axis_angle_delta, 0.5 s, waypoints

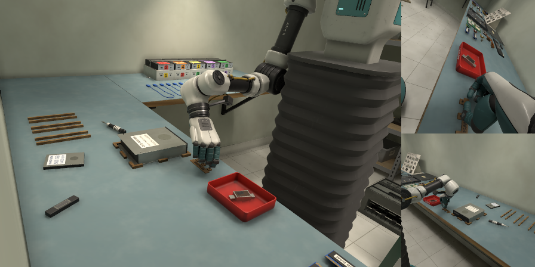R 436 -148 816, 2 5 -100, 42 91 5, 1, tips 18 35 106, 19 59 108, 7 43 74, -10 41 66, -21 39 60. Base. Camera 982 329 1226, -67 -63 -40, -71 69 9

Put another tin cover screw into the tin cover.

position: 0.1 0.0 -0.1; rotation: -0.73 -0.42 -0.54 0.4; gripper: 0.1; thumb: 0.0 0.0 0.0; index: 0.0 0.0 0.0; middle: 0.0 0.0 0.0; ring: 0.0 0.0 0.0; little: 0.1 0.0 0.0
base: 0.0 0.0 0.0
